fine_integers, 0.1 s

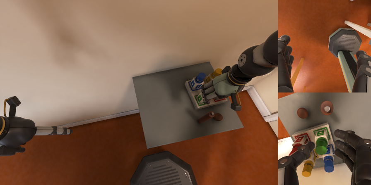R 439 -253 186, 0 0 -100, 21 98 0, 39, tips 0 -29 145, 23 27 146, 0 28 147, -23 27 147. L 411 380 277, 0 0 -100, 0 -100 0, 126, tips 0 76 145, 23 -74 147, 0 -74 147, -23 -74 147. Base. Camera 295 65 707, 41 -4 -91, -22 -97 -6
43898,-25326,18628,3319,31208,35,3901,0,-2900,14476,2303,2720,14649,0,2770,14660,-2303,2709,14658,41134,38011,27748,31406,-1,-31,12610,0,7574,14486,2303,-7409,14653,0,-7409,14653,-2303,-7409,14653,0,0,0

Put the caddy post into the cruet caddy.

41931,-24180,18865,-1878,31341,39,3947,0,-2922,14474,2303,2652,14660,0,2804,14656,-2303,2660,14646,41109,37988,27760,31404,-1,-32,12610,0,7574,14486,2303,-7410,14652,0,-7410,14652,-2303,-7410,14652,2,-7,0
